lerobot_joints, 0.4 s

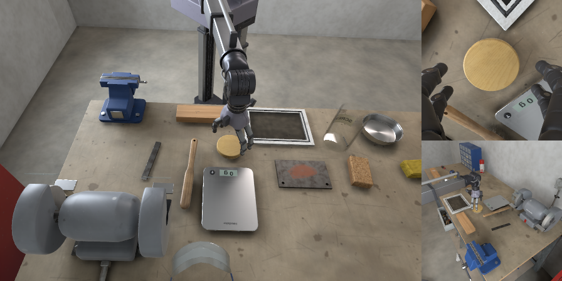R joints -54 161 185 0 -90 -36, 530 672 67, 0 0 -100, 0 100 0, 117, tips 18 -67 147, 18 66 147, -18 66 147, -18 -66 147. Torso joints 826. Camera 1013 1024 796, -45 -42 -78, -72 70 4
{"j1.pos": -54.5, "j2.pos": 160.6, "j3.pos": 184.9, "j4.pos": -0.2, "j5.pos": -89.9, "j6.pos": -35.5, "grip.pos": 93, "thumb_x.pos": 18.4, "thumb_y.pos": -66.7, "thumb_z.pos": 146.6, "index_x.pos": 18.4, "index_y.pos": 66.4, "index_z.pos": 146.6, "middle_x.pos": -18.4, "middle_y.pos": 66.1, "middle_z.pos": 146.6, "ring_x.pos": -18.4, "ring_y.pos": -66.4, "ring_z.pos": 146.6, "t1.pos": 826.1}

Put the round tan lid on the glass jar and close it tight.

{"j1.pos": -54.5, "j2.pos": 160.5, "j3.pos": 184.8, "j4.pos": -0.2, "j5.pos": -89.8, "j6.pos": -35.5, "grip.pos": 93, "thumb_x.pos": 18.4, "thumb_y.pos": -66.2, "thumb_z.pos": 146.4, "index_x.pos": 18.4, "index_y.pos": 66.3, "index_z.pos": 146.3, "middle_x.pos": -18.4, "middle_y.pos": 66.2, "middle_z.pos": 146.5, "ring_x.pos": -18.4, "ring_y.pos": -66.7, "ring_z.pos": 146.5, "t1.pos": 811.9}
